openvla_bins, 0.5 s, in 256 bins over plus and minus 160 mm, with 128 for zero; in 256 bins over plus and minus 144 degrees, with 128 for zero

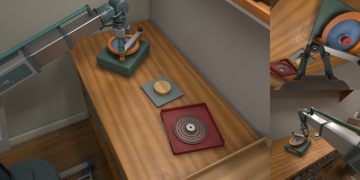R -68 -210 1183, 1 67 74, 9 -74 66, 27. Base. Camera 916, -1 -66 -75

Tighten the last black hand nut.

128 128 128 128 166 171 1 128 128 128
